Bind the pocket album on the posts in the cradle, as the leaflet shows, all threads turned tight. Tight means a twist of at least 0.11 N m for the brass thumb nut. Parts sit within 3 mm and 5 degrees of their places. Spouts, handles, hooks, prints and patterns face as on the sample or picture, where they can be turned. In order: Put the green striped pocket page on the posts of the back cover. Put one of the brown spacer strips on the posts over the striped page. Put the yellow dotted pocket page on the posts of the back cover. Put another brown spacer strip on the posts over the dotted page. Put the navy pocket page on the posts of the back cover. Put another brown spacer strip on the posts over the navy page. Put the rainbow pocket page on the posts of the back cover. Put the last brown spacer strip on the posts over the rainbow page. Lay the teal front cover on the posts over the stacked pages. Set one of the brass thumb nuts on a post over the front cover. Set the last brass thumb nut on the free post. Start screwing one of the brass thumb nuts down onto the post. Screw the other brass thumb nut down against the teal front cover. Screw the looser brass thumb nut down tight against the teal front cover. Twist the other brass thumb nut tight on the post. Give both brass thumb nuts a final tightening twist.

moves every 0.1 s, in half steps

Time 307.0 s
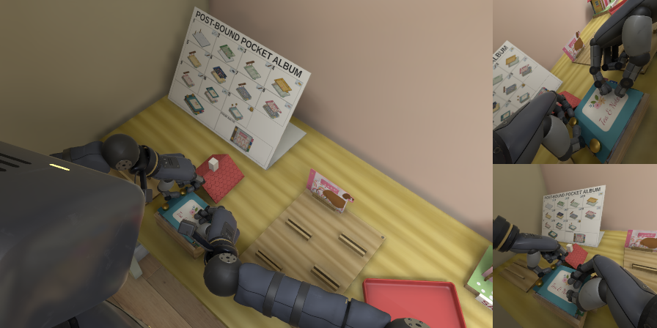C553 R475700364441571540555499583008t515535624i523558626m506558626r490540566l479539560e560659288 L465706387500600500407500463007t519469606i518436607m507457569r490459561l478460555e367660351

Lt500489497i502511497r500500501
Lt500488496i502513496
Rm500504501 Lt498489496r500500501l501500501
Lt497489495
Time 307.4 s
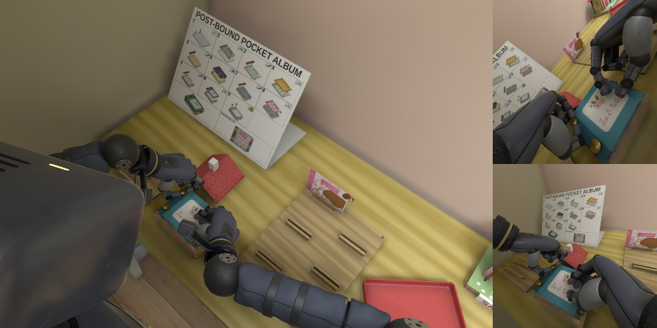C553 R475700364441571539555499583008t515535624i523558626m507558626r490540566l479539560e560659288 L465706387500600500407500463003t519466606i518439608m507457570r490459562l479460556e367660351

Li502512494
Lt497488494i503512494m500500501
Lt497487494
hold
Lt498486494i501513494
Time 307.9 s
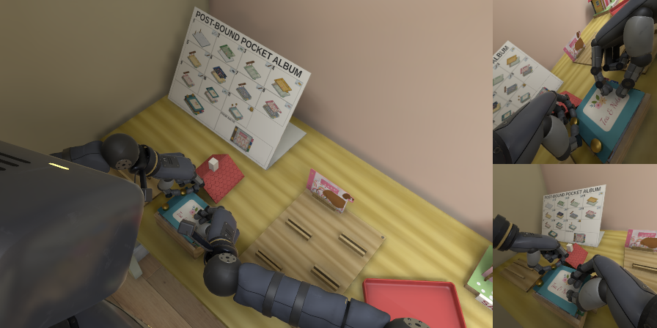C553 R475701364441571539555499584008t515535624i523558626m507558625r490540566l479539560e560659288 L465706387500600500407500463002t514466606i522440608m507457571r490459562l479460556e367660351

Rm499503502
hold
Lt495500500i502500500
Lt494502500i503497500
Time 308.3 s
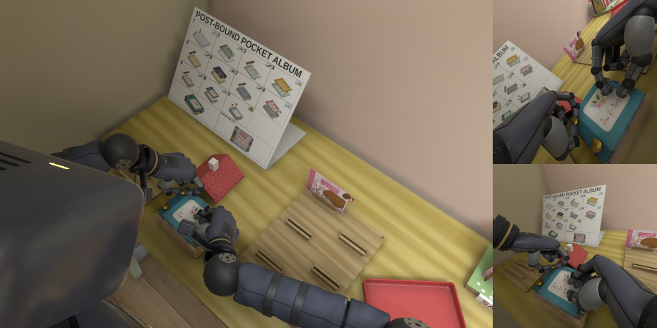C553 R475700364441571539555499584008t515535624i523558626m506559625r490540566l479539560e560659288 L465706387500600500407500463000t511464606i527443607m507457571r490459562l479460556e367660351

Lt496502500i502496500
Lt502503500i498495500
Lt508504500i493495500r500500501
Rm500503502 Lt511504500i489496500
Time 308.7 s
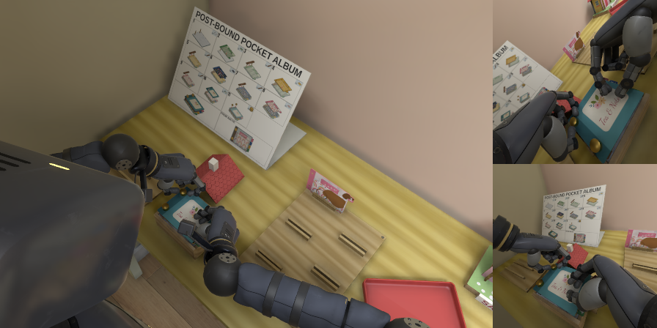C553 R475700364441571539555499584008t515535624i523558626m506559625r490540566l479539560e560659288 L465706387500600500407500463004t510467606i526438607m507457571r490459562l479460556e367660351

Lt510502500
Lt505497499i496503500
Lt502491497i500510498
Lt500488496i502513496
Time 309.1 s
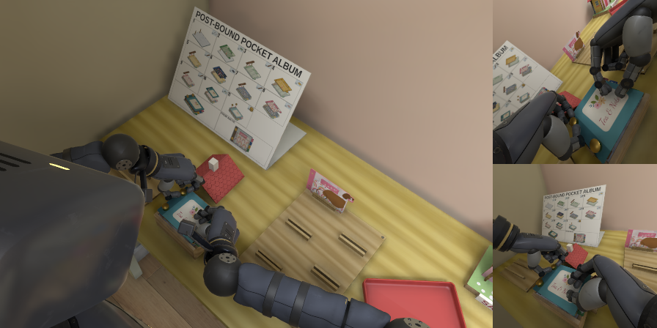C553 R475700364441571539555499584008t515535624i523558626m506559625r490540566l479539560e560659288 L465706387500600500407500463004t519467605i518439607m507457571r490459563l479460556e368660351

Lt498489496i502512496
Rm500502502
Lt498489495
Lt498489494i503512494
Lt498488494
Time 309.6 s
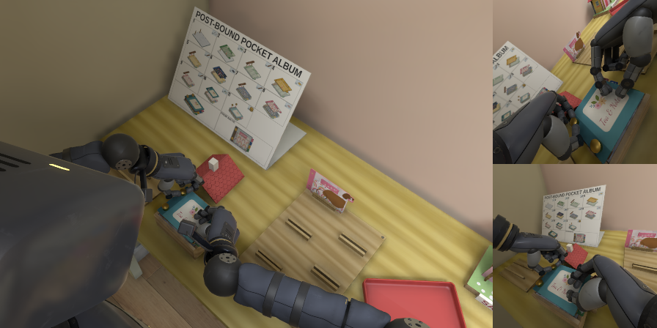C553 R475700364441571539555499583008t515535624i523558626m506558626r490540566l479539560e560659288 L465706387500600500407500463003t517466606i519440608m507457571r490459563l479460556e367660351

Rm500503501 Lt498488494
hold
Lt498487494
Li501512494
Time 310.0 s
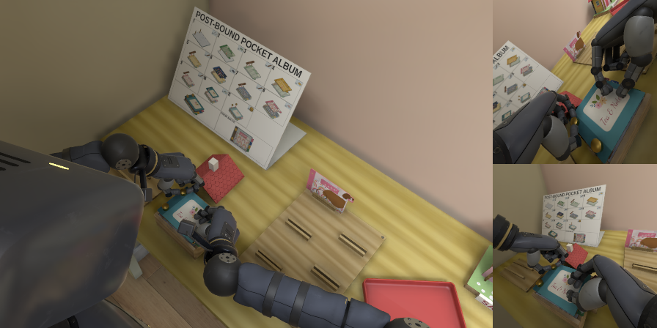C553 R475701364441571539555499584008t515535624i523558626m506558625r490540566l479539560e560659288 L465706387500600500407500463002t513465606i521440608m507457571r490459563l479460556e367660351

Lt496500500i504501500
Lt496502499i504498499
Li502496500
L501500497t501502500i500496500
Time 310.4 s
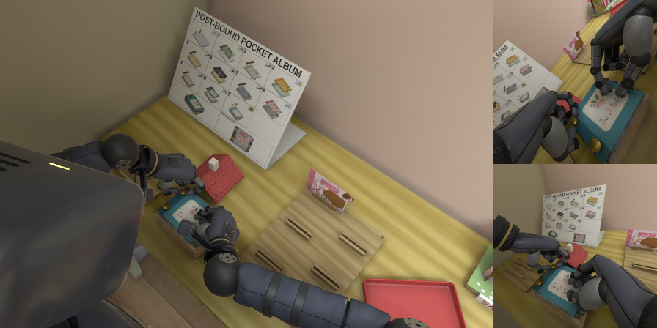C553 R475701364441571539555499584008t515535624i523558626m507559625r490540566l479539560e560659288 L465706387500600500407500463004t509467605i526439607m507457571r490459563l479460556e367660351

Lt505502500i496496501
L501500502t508502500i492497500
Lt508502500i493498500
Lt505499499i496502499
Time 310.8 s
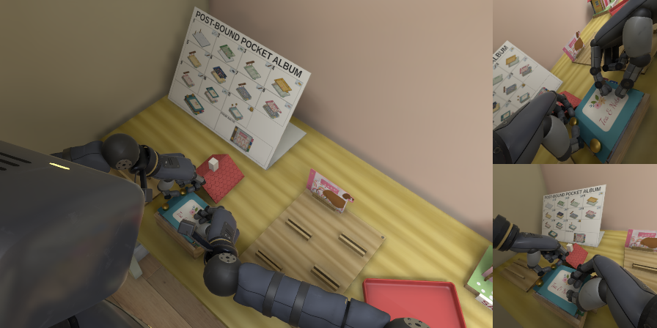C553 R475701364441571539555499584008t515535624i523558626m507559625r490540566l479539560e560659288 L465706387500600500407500463008t518469605i518435607m507457571r490459563l479460556e368660351

Lt502494498i500508498
Lt501488496i502513496
Rm499503502 Lt498489497i502513496
hold
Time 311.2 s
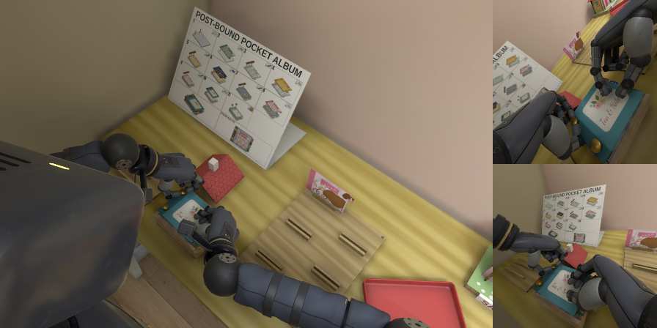C553 R475701364441571539555499584008t515535624i523558626m506559625r490540566l479539560e560659288 L465706387500600500407500463003t519467606i518439607m507457571r490459563l479460556e368660351

Lt498489496
Rm500502502 Lt499489495
Li503511494
Lt499489494
hold
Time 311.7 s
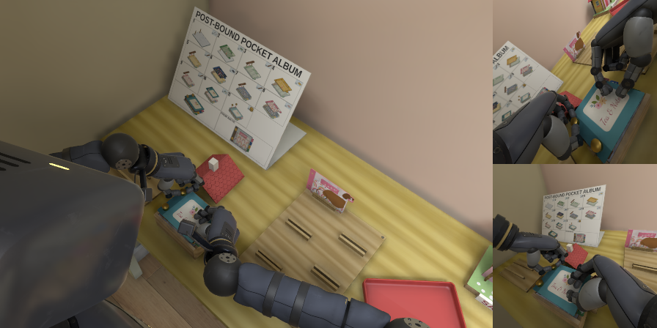C553 R475700364441571539555499584008t515535624i523558626m506558625r490540566l479539560e560659288 L465706387500600500407500463003t517466606i520439608m507457571r490459563l479460556e367660351

hold
Li500512494
Lt497500500i501501500
Lt497501499i502498499
Lt497502499i503496499
Lt499502499i501496499
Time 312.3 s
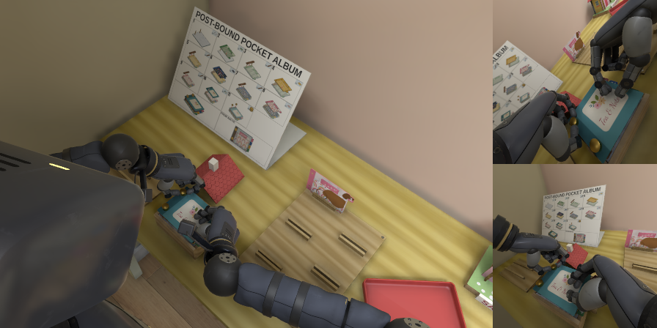C553 R475700364441571539555499584008t515535624i523558626m506558625r490540566l479539560e560659288 L465706387500600500407500463005t514467606i522438607m507457571r490459563l479460556e367660351

Lt502502500i498497500
Lt504501500i495499500
Rm500503502 Lt505501500
Lt504499500i497501500
